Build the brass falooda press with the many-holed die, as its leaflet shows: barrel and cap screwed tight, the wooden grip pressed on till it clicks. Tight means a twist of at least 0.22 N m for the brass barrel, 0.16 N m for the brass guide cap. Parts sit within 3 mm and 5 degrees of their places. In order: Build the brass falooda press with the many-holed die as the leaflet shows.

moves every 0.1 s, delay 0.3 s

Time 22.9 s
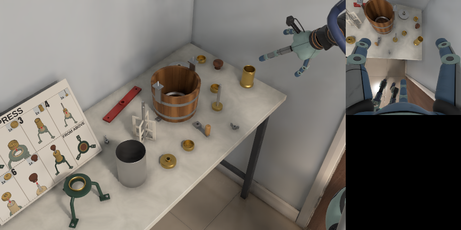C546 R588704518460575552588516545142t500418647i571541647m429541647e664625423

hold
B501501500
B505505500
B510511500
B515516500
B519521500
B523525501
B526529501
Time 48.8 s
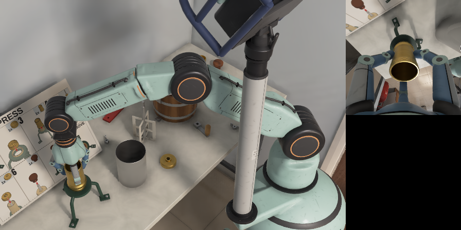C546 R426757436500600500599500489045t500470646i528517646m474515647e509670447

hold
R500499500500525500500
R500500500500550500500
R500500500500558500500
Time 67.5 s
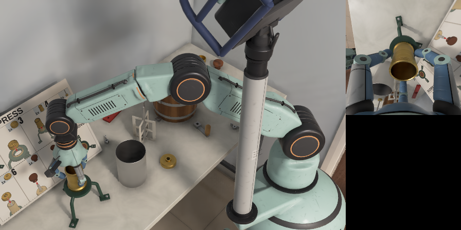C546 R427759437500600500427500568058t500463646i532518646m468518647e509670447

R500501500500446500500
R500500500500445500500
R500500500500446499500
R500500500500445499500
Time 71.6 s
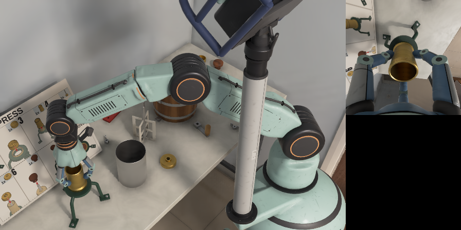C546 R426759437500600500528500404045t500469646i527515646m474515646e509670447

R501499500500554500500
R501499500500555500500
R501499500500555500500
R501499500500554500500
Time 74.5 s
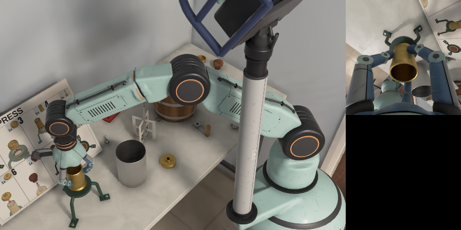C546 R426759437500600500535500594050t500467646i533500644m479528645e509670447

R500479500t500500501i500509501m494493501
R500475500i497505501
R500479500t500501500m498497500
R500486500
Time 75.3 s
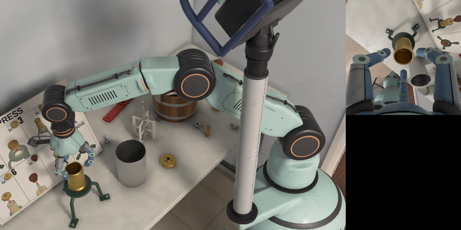C546 R427745437500600500535500594064t500460647i535520647m465520647e511666447

R508496509494497503500t500512500i490494500m510494500
R520494520489493506500t500512500i490494500m510494500
R532494530485489509500t500512500i489494500m510494500
R541497538483487513500t500503500i498499500m502499500
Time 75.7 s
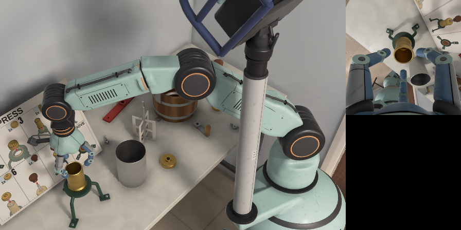C546 R427745438499600497534503594060t500463647i533519647m467519647e514663449

R546501542482485516500t500506498i492496497m508496497
R547504542483486519500t500504500i496498500m504498500
R547506543484486522500
R547506543487487524500
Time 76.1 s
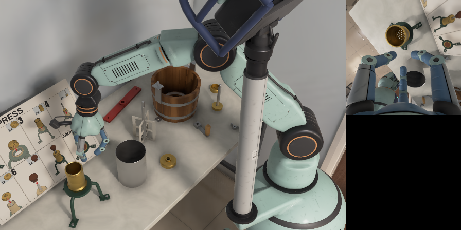C546 R441743451486595474515528595037t500474647i523513647m476514647e532646464

R546506543491489525500t500504498i495497498m505497498
R545505540497490524500t500511495i486492493m514492493
R546505540503491524500t500500501i499500500m501499500
R545505540509492521500t500497502
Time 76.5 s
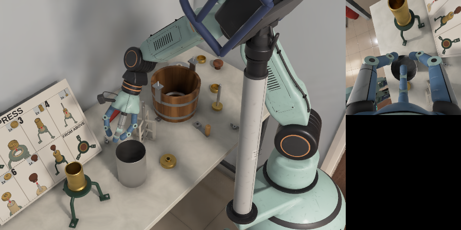C546 R461745469464578450485548586028t500479647i519511647m480511646e547640477

R545504540514493517500i507504504m493504504
R545504539517493514500
R545504539519493513500t500499500
R545504540522494512500
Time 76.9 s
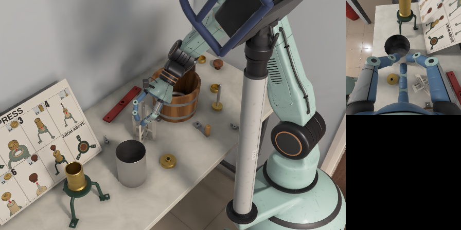C546 R480747488445566449460533586021t500481646i516510645m484509645e558638484

R544503539523494509500
R544504539525493503500
R543505540526493497500
R542505540526492491500
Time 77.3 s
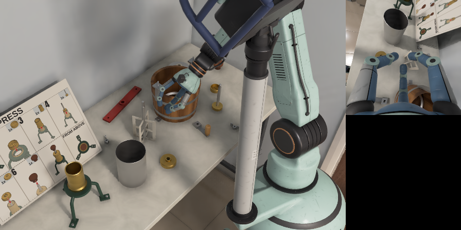C546 R499748506435567464450498587026t500479647i518511647m482510646e568636486

R543505540526490485500
R541506540523488480500
R539507541519487477500
R537509540515486475500
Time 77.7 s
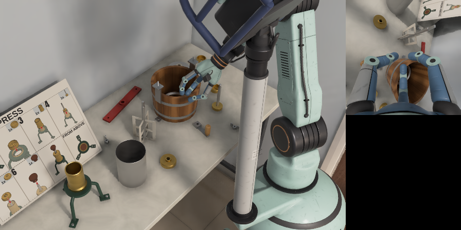C546 R518751524442580484440470574026t500479647i518511647m482511646e575633482

R534510538511486475500
R528510533506487477500
R523510528503489479500
R516509521502493484500
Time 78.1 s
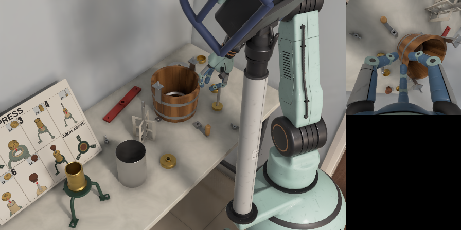C546 R536755541471596498418476553026t500479647i518511647m482511646e574634485

R510508514501496489500
R504506508501498494500
R501503503
hold
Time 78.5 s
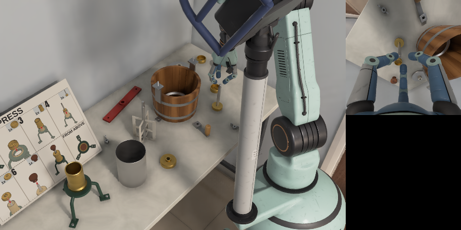C546 R546759551496600500409497541026t500479647i518511647m482511646e571638492

hold
hold
R499504502
R498509504
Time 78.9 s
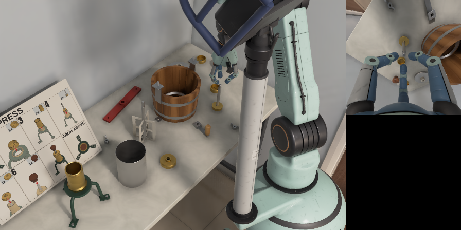C546 R547760553500600500408500540026t500479647i518511647m482511646e570639493

R498514503
R499517501
R500522500
R500524500
R500519500
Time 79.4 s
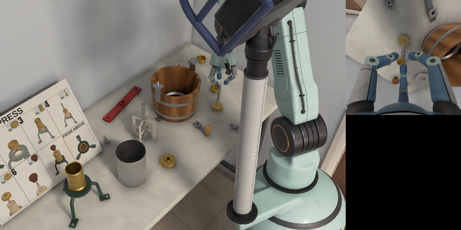C546 R546765554500600500408500540026t500479647i518511647m482511646e569642496

R500513500
R501509499
R501506499
R500503500
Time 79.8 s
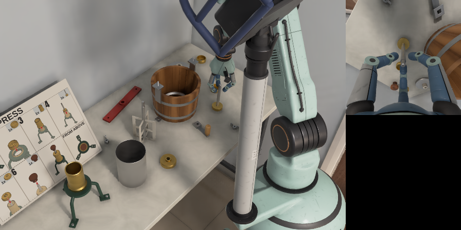C546 R546774554500600500408500540026t500479647i518511647m482511646e567645501

hold
hold
hold
Rt500505500i496497500m504498500
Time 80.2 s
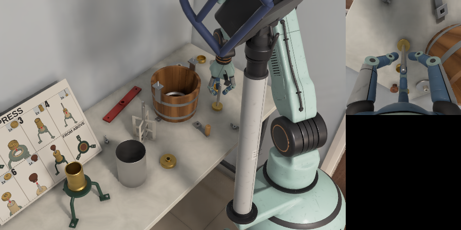C546 R546776554500600500408500540026t500479647i518511647m482511646e566646502

R500499500
R500499499500501500500t500505500i496497500m504497500
Rt500505500i495497500m504497500
R500500499500501500500t500505500i495498500m504497500
Rt500505500i495498500m505498500
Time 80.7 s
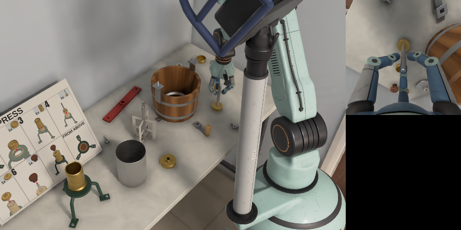C546 R546776553500600500408500540017t500484647i515508647m485509647e567646502

R500499500500501500500t500500499i499500500m505498500
Rt500499499m505498500
R500499500500501500500m505497500
Rt500504499i494496497m504498498
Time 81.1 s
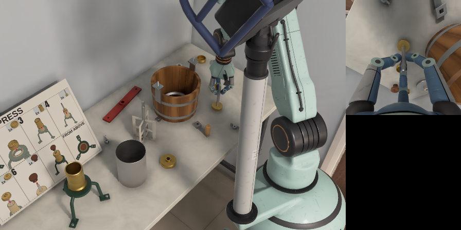C546 R546775553500600500409500541010t500487647i512507648m490506647e567646502

R500495499t500510496i487492493m511494493
R500490499t500514493i481489488m516491488
R500483500i483490489m515491489
R500480500t500514493i482489488m516491488
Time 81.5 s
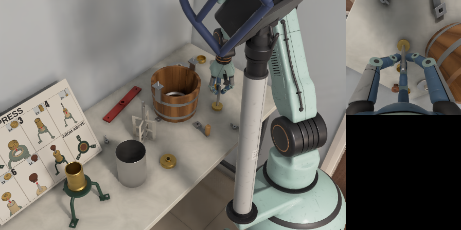C546 R546775553500600500409500542008t500487646i511507647m492505647e567645501

R500485500t500515492i480488487m517490487
Ri480487486m518489487
hold
hold
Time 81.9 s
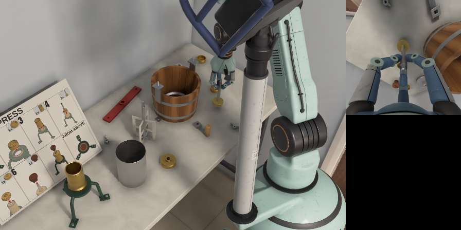C546 R546768553500600500409500542006t500488646i510507647m493504646e568642497

R497497497
R493494491500498500500
R486490476500494500500
R478486463500491500500
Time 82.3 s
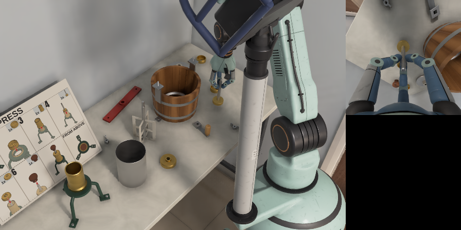C546 R546767553500600500409500542006t500488646i510507647m493504646e568642497

R471482454500489500500t500516491m517490488
R466479453499487500500
R463477453499487500500
R461476455499487500500
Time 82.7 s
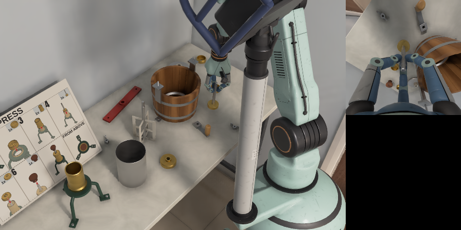C546 R537762538500600501405500531006t500488646i510507647m493504646e568636486

R459476456499487500500
R458476458499487500500
R457475459499487501500
R456475460499487501500
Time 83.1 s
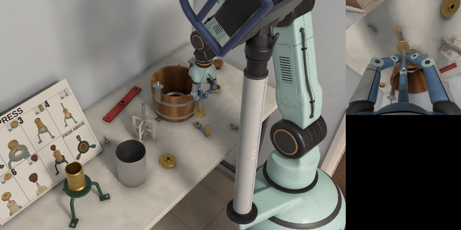C546 R521752518501600501401501512006t500488646i510507647m493504646e568631474

R456476460499487501500
R455477460499487500500
R453477460499487500500
R452478461499487500500
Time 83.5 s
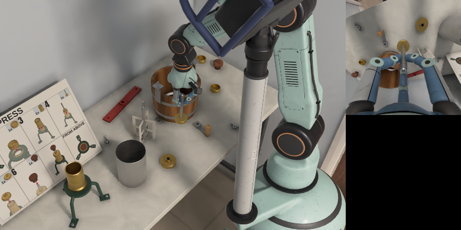C546 R503742500500600501400500492006t500488646i510507647m493504646e567630468

R452479461499487501500
R453480461499487501500m516491489
R452481461499487501500
R451482462499487500500
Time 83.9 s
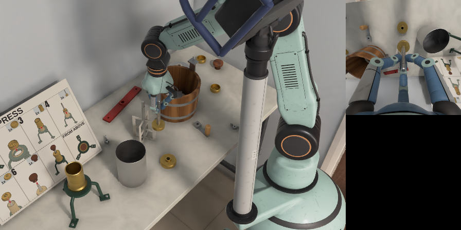C546 R483732483501600501404501473006t500488646i510507647m493504646e559632465

R450483462499487500500
R451485461499487501500
R451488461499487501500
R452490462500487501500
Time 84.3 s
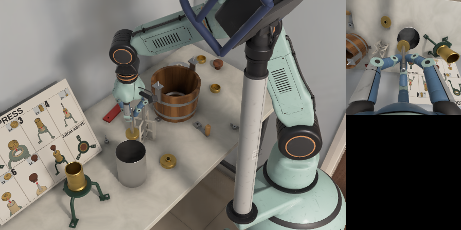C546 R463725466501600501411501455006t500488646i510507647m493504646e545637461

R453493464500487501500
R456496466499487501500
R462500471499488500500
R469503477500490501500
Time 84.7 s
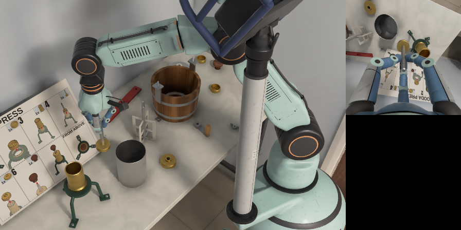C546 R442720449500600501421501438006t500488646i510507647m493504646e528648453

R478504483500493501500
R486505489500496501500
R493504494
R497502498
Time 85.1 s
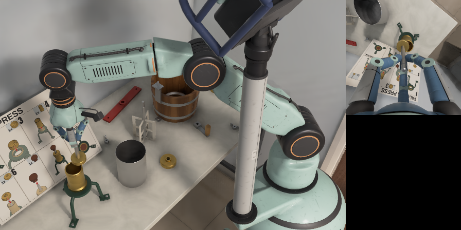C546 R429721438501600500432501427006t500488646i510507647m493504646e515661447

R499500500t500517490m515491490
hold
hold
hold
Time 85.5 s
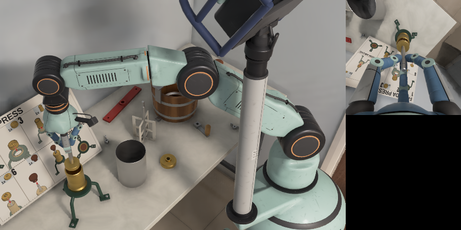C546 R426723436500600500433500426006t500488646i510507647m493504646e513664446

R502500500
R502502500500499500500
R502505500500495500500
R501508500500491500500
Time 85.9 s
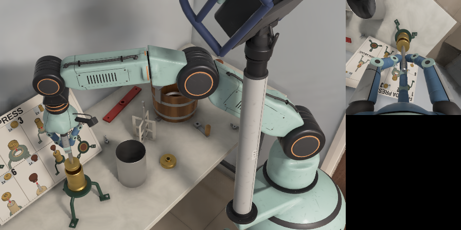C546 R427723436500600500433500426006t500488646i510507647m493505646e513663446

R500507501500486500500
R500506501500482500500
R500506500500481500500
R501506500500481500500
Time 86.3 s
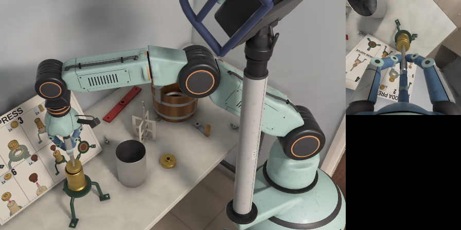C546 R427726436500600500443500418006t500488646i510507647m493505646e513663446

R501508500500483500500
R501510500500486500500
R500515500500491500500i480486485
R500520500500496500500
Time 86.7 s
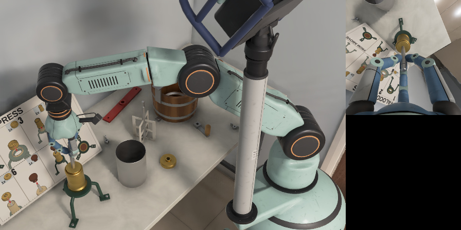C546 R427730436500600500468500405006t500488646i510507647m493505646e514663446

R500521500
R501518500500500500500
R501514500
R501510500
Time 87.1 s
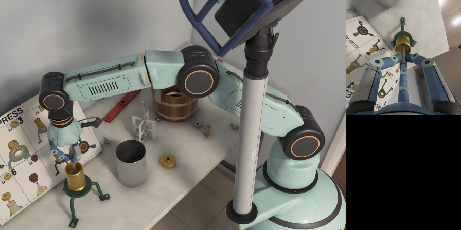C546 R427738436500600500476500403006t500488646i510507647m493505646e513664447

R500506500
R500503500t499517490m515492490
R500501500
hold
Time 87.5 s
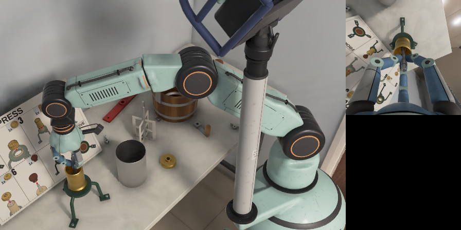C546 R427743436500600500476500403006t500488646i510507647m493505646e512665447

hold
R501500500t499513493i484489489m511493493
Rt500504498i494496497m504498498
Rt500499500i501500500m499500500
R500499500500501500500t500497500i503501500m498502500
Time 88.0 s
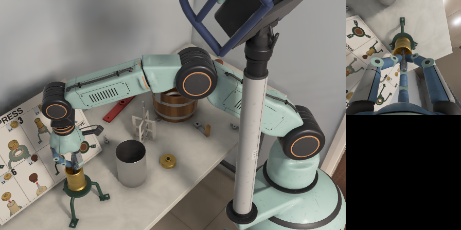C546 R427743436500600500476500403006t500488646i510507647m492505646e512665447

R500497500t500495500i504502500m496502500
R500494500t500482500i515508499m482510499
R500490500t500473501i524513500m469517498
R500486500t500476501i523512500m469518498
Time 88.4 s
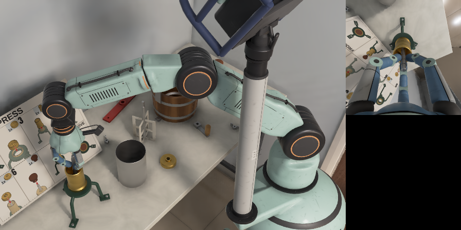C546 R427743436500600500475500403012t500485646i512508647m490507647e512665447

R500480500t500486500i515508500m483510500
R500476500m496502501
R500480500
R500486500m503498501
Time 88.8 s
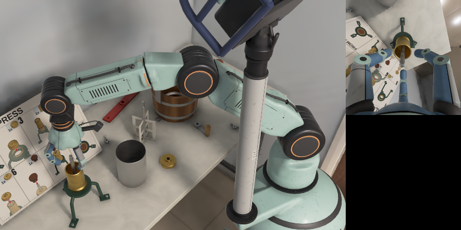C546 R427736436500600500475500403069t500459647i535520647m460523645e513663447

R500493500
hold
hold
R504497503496499501500
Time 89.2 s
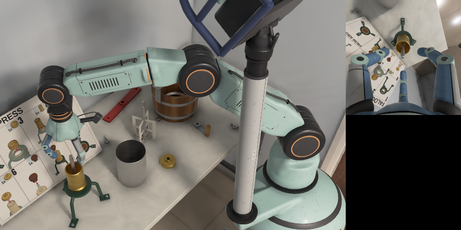C546 R427730436500600500475500403070t500457647i537522647m462522647e514663446

R510494507492498503500
R525494517486495506500
R540498525481492509500
R551508531478490513500
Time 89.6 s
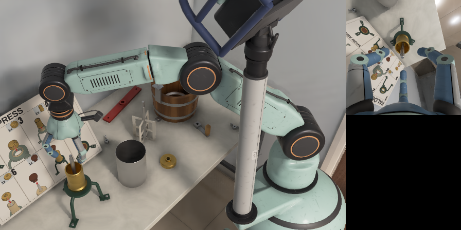C546 R429729437498600495476494403070t500457647i537522647m463521647e517659449

R555520532478490516500
R554526532481490517500
R554529532484491518500
R554530531490491518500
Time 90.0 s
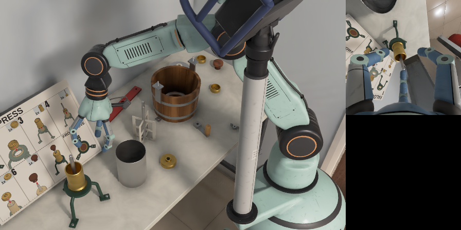C546 R448732449483592464494462408070t500457647i537522647m463521647e538641464

R553530529496492516500
R552531528503497509500
R550533528509501502500
R545537526518497496500
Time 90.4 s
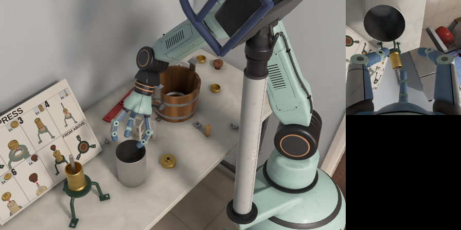C546 R471745463466577446517449416070t500457647i537522647m463521647e551637473

R541542525526491492500
R530546520529484489500
R519548515528480487500
R508545509523483486500
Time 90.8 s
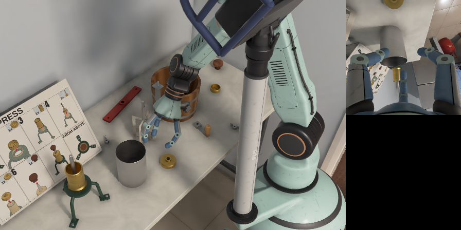C546 R491761475470589465520470407070t500457647i537522647m463521647e556636475

R501538504518488487500
R497529501513493490500
R496520500509496494500
R498512500505498496500
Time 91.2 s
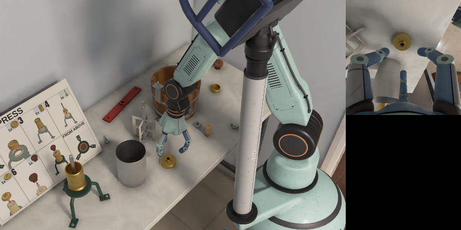C546 R498781481493599492540495408070t500457647i537522647m463521647e542642475

R499505500
hold
hold
R498504501
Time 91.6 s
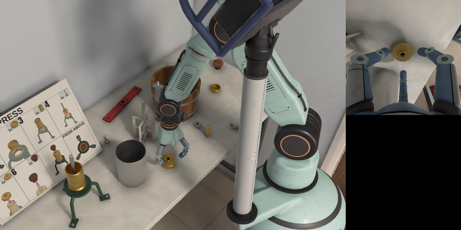C546 R497787481500600499543499410070t500457647i537522647m463521647e536646475

R497509502
R498514501
R500516500
R500515500
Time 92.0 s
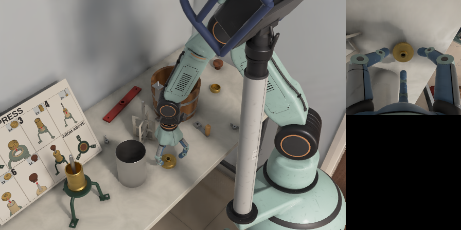C546 R497789481500600499543500409070t500457647i537522647m463521647e534648475

R500512500
R500509500
R500506500
hold
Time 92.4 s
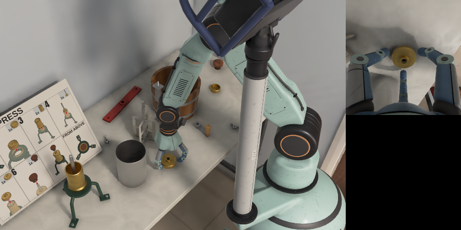C546 R497795481500600499543499410070t500457647i537522647m463521647e530652477

R500502500501500500500
hold
hold
Rt500506500i495497500m505497500
